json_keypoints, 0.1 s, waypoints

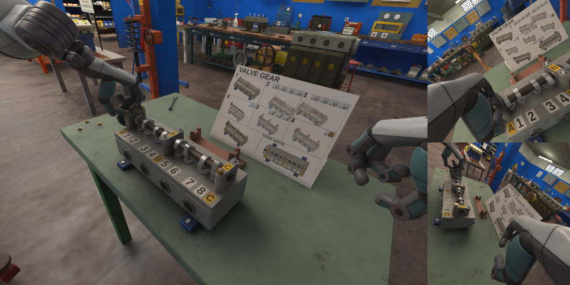R 666 -414 221, -1 0 -100, 70 72 -1, 10, tips 24 37 133, 26 80 135, 9 54 92. L 589 196 160, 0 -1 -100, -100 -3 0, 3, tips 24 -42 133, 27 -75 135, 8 -55 93. Base. Camera 341 -347 448, 64 50 -58, 65 -76 6
{"right": {"points": [667.4, -414.3, 341.2, 655.9, -424.9, 221.3, 676.6, -403.4, 221.2], "thumb": [23.9, 36.6, 133.0], "index": [26.0, 79.8, 134.9], "middle": [8.8, 54.1, 92.4]}, "left": {"points": [589.9, 196.3, 280.5, 578.0, 195.4, 160.5, 600.8, 196.0, 160.4], "thumb": [24.4, -41.5, 132.9], "index": [26.6, -74.7, 134.8], "middle": [8.5, -54.7, 92.9]}, "base": [0.0, 0.0, 0.000]}

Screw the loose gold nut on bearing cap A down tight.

{"right": {"points": [667.5, -413.8, 340.9, 655.4, -424.6, 221.0, 676.6, -402.7, 220.8], "thumb": [22.8, 35.6, 132.9], "index": [25.6, 79.7, 134.9], "middle": [8.8, 54.1, 92.5]}, "left": {"points": [590.4, 194.8, 280.5, 579.0, 191.1, 160.6, 600.2, 199.3, 160.5], "thumb": [23.4, -41.0, 133.4], "index": [26.5, -74.8, 135.1], "middle": [8.4, -54.7, 93.0]}, "base": [-0.1, -0.2, 0.000]}
